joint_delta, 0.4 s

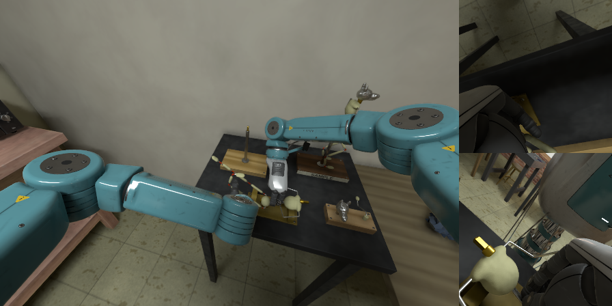R joints 100 23 -120 65 -44 91 51, 458 -191 912, -5 -3 -100, -94 34 3, 0, tips 15 45 124, 21 54 126, 4 52 125. L joints 88 3 -105 108 31 -79 -56, 478 -71 955, 98 -7 -19, 20 32 92, 19, tips 15 -23 125, 15 -71 126, 6 -43 74. Torso joints 313. Base. Head -6 40. Camera 150 -9 1379, 76 -8 -64, -10 -99 0

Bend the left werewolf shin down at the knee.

R494498498495498498496500t502505499i499494498m500498500 L440570531542398579606481t501492499i501508499m500500500 E501500
